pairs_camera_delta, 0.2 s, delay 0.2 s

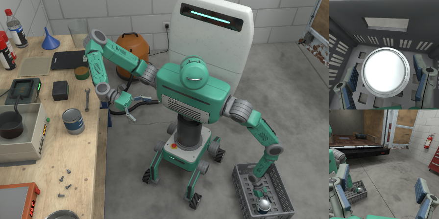R -94 5 1310, 88 40 -24, -46 71 -53, 116. L 680 657 1969, 32 94 10, -89 34 -31, 102. Base. Camera 1998, 0 -68 -74

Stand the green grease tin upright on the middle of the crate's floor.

R: position x=+0 y=+0 z=+0 | L: position x=-13 y=-58 z=-82 rotation rx=+1.2 ry=+6.5 rz=+8.5 grip=+14 | base forward=+0 left=+0 turn_left=+0.0
